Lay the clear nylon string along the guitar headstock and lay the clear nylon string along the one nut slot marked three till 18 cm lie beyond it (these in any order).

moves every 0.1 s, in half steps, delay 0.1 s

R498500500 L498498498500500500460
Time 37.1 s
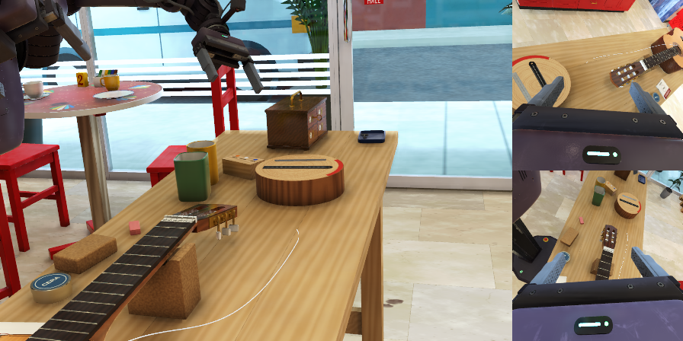C517 R428526453521565573595467502110e343508383 L484554572531561427428464440110e383505632

L496502476504504496500
R496498498 L493508442511508491500
R496498498 L490514417517512488500
L489516403521516486500
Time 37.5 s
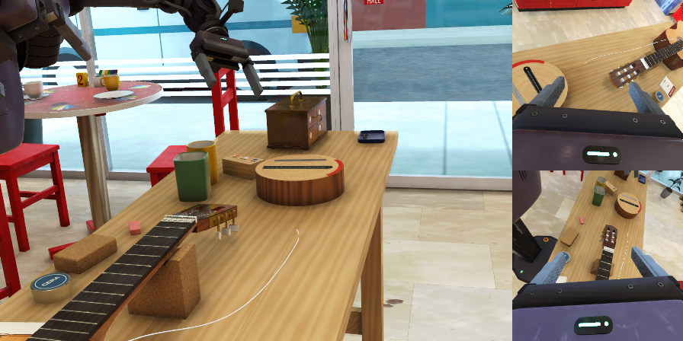C517 R428526453521565573595467502110e343508383 L483555563530564429424471442100e384505632

L488518397523518484500
L488520397523518484500
L487518403523518484500e592530493
L485518409524518482500e603542484
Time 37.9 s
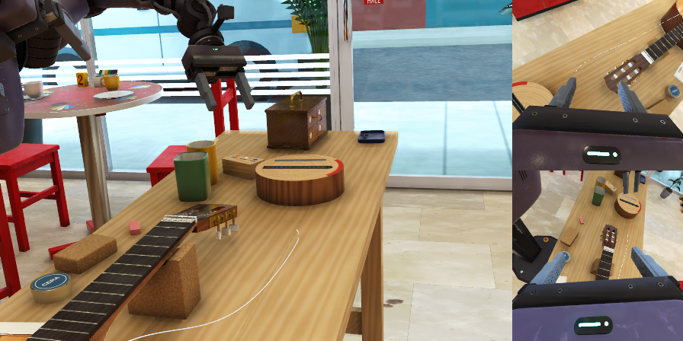C517 R428526453521565573595467502110e343508383 L481560541529572437414490449070e398506632

L486520419526518479500e607554480
L485518431526516479500
L486516439526514479500
L485518443526512477500
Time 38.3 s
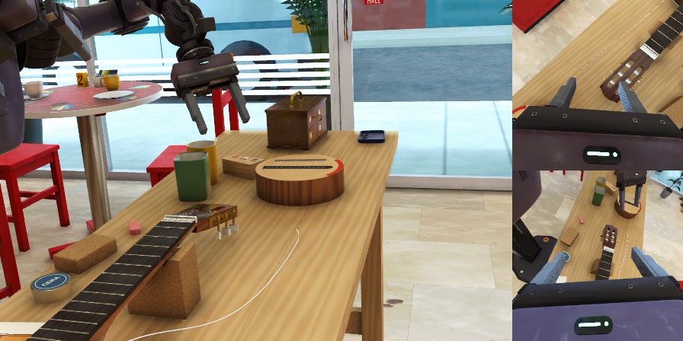C517 R428526453521565573595467502110e342508383 L479564524533579448409512461070e420517627

L485518445526512475500
L485516447526512475500e596546412
L485516451524512478500e580510416
L488512455522512480500e566470429
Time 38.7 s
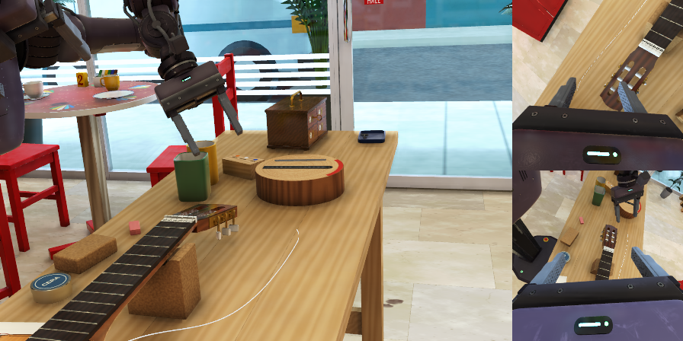C517 R428526453521565573595467502110e342508383 L476569511543581460410535475070e442529612

Re504502500 L488512461522512482500e554440433
L489514465522510480500e547422425
L489516465524512478500e542416412
R498500500 L489516469526512477500e533414402
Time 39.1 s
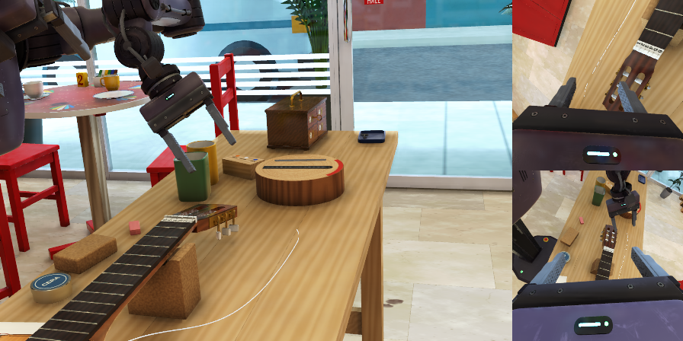C517 R428526453521565573595467502110e343508383 L474572502552580469415552490070e455518596

L489516473526512477500e522418395
L492514481526512477500e510424395
L495512486526512477500e500432400
L495510494520510482500e492450418
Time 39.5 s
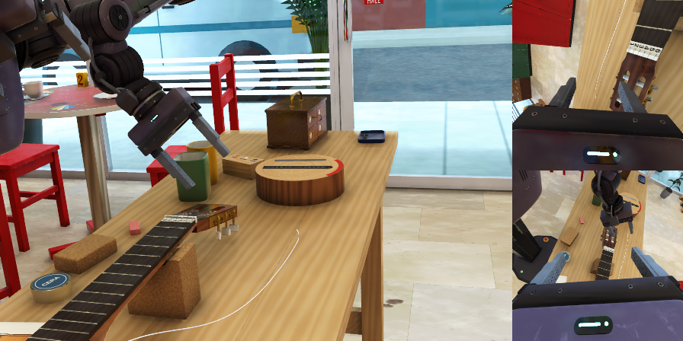C517 R428526453521565573595467502110e343508383 L473575497563575480425566510070e460500574

L496508498515508487500e488464437
L498504502507504493500
hold
L498500504500500500500
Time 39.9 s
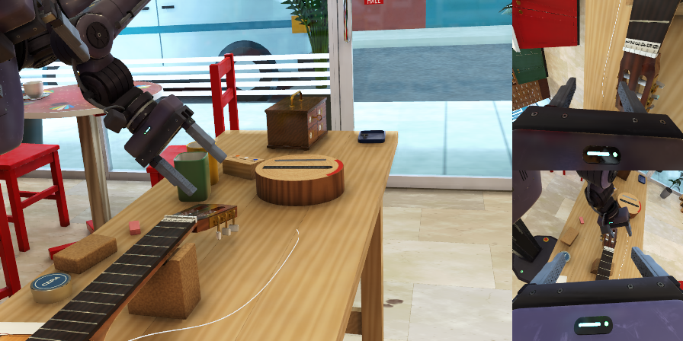C517 R428526453521565573595467502110e342508383 L472577496569571483432571520070e458491560

hold
L504502498500500502496
L529510487503502510500e496494516
L556518477506502518500e498498526
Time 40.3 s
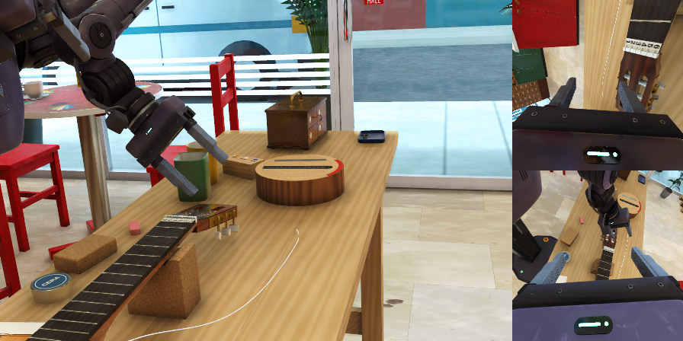C517 R428526453521565573595467502110e342508383 L473578495567572484431569520070e458491560

L570522471506504522496e506518524
L571530469506504526500e513534513
L570538471509504529496e516542498
L560546474509506533500e515538485
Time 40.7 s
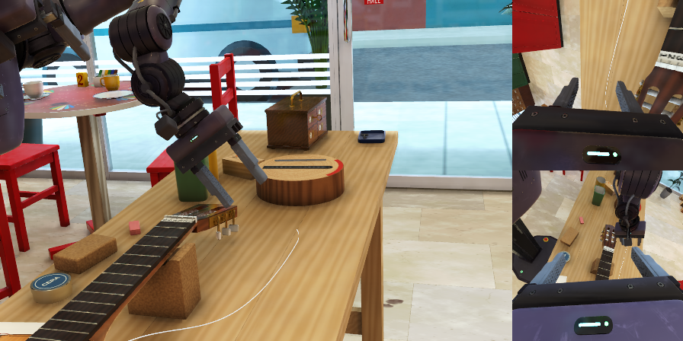C517 R428526453521565573595467502110e342508383 L489584488553583487420555525058e459494564

L536552482509506533496
L515558493509506533500
L504568498509506535496
L500574498509506535500
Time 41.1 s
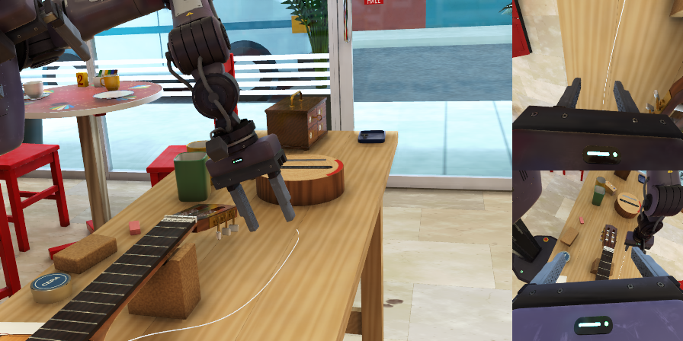C517 R428526453521565573595467502110e342508383 L497596485529595492410530533050e462502559

L498574498509506535496
L496566500509504533500
L496546500506504524496
L498528500503502512500
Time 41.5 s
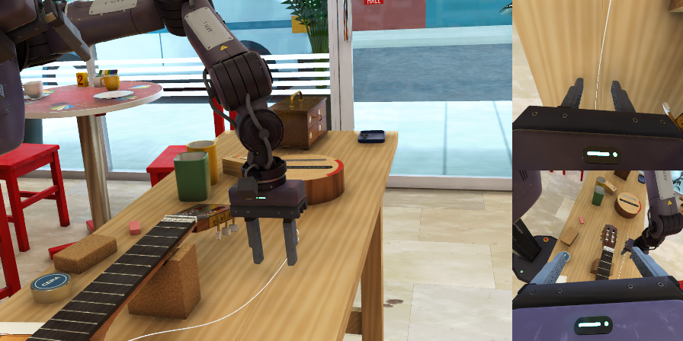C517 R428526453521565573595467502110e342508383 L496612484503600499407504537042e463512548

L498518504502500504496
L498512504
L498506504500500500496
hold
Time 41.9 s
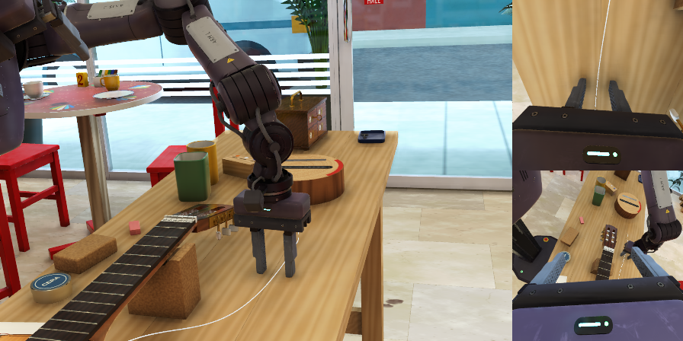C517 R428526453521565573594467502110e342508383 L496615484500600500408500538034e463515544

L498504502500500500496
hold
L498504502500500500496
hold
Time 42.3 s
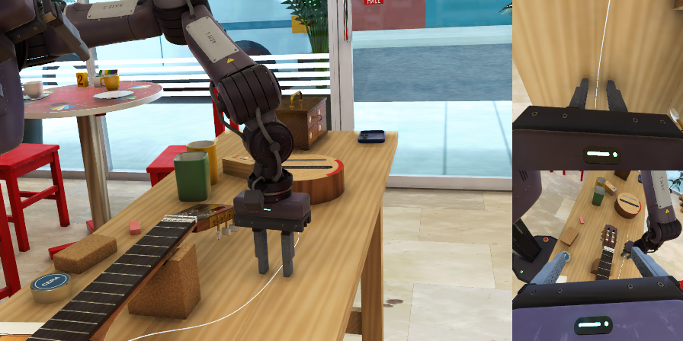C517 R428526453521565573595467502110e342508383 L496615484500600500408500538027e463515544

L498504504500500500496
hold
L498504504500500500496
hold
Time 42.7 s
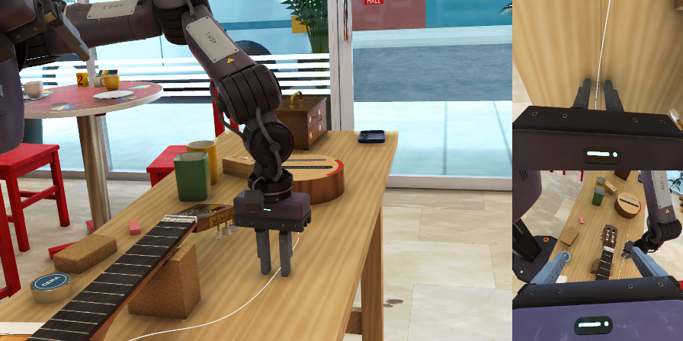C517 R428526453521565573595467502110e342508383 L496615484500600500408500538019e463515544

L498504502500500500496
hold
L498504502500500500496
hold
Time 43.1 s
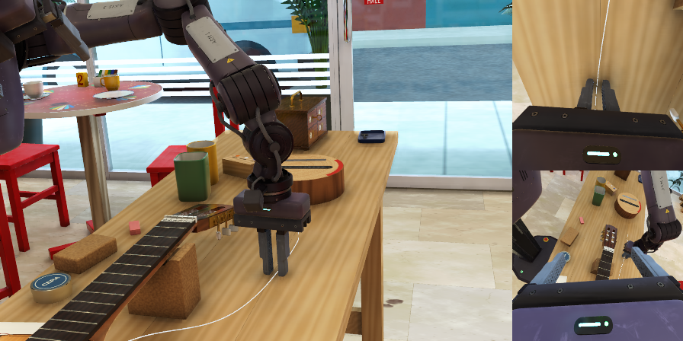C517 R428526453521565573594467502110e342508383 L496615484500600500408500538011e463515544

L498504502500500500497
hold
L498504504500500500497
hold
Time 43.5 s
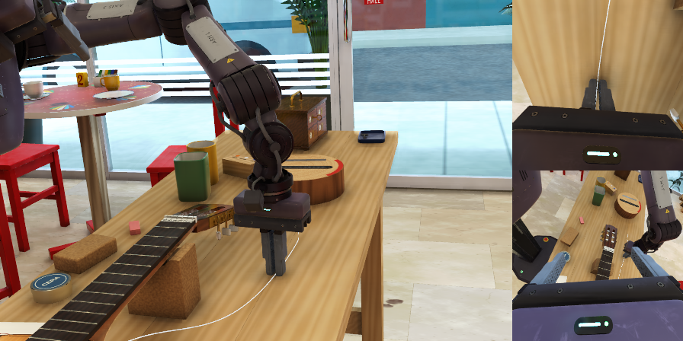C517 R428526453521565573595467502110e342508383 L496615484500600500408500538000e463515544

hold
hold
L498490504498500498500
L498472504497500494500
L495446509492500483500
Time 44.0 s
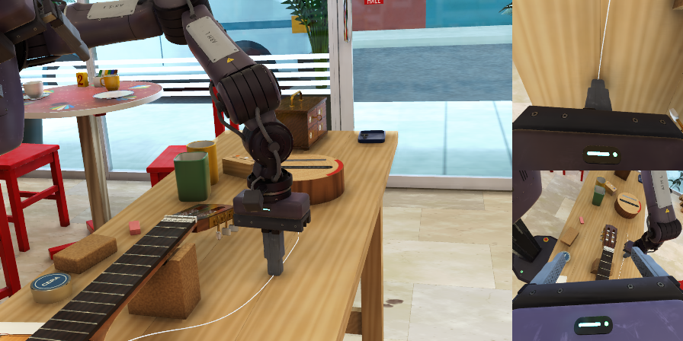C517 R428526453521565573595467502110e342508383 L496615484500600500408500538000e463515545

L486430517485502473500
L480422524483502471500
L476420526485500473500
L472424527486500475500
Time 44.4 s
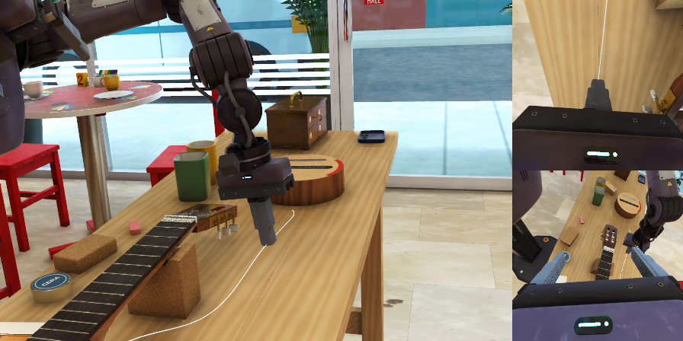C517 R428526453521565573594467502110e342508383 L494601487517598491410520538000e463506561

L468428527485502473500
L462440526485500471500e480474562
L456452524485496471500
L452462523485494471500
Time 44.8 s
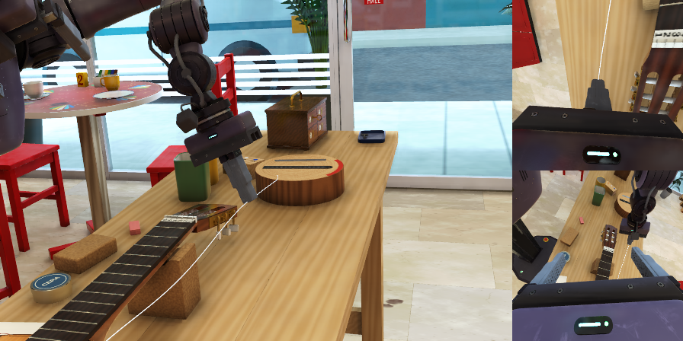C517 R428526453521565573595467502110e342508383 L487586493538590480416542535000e459499577

L448468523485492469500
L442476524485490469500
L440482524485490473500
L450488519488494479500e504480455
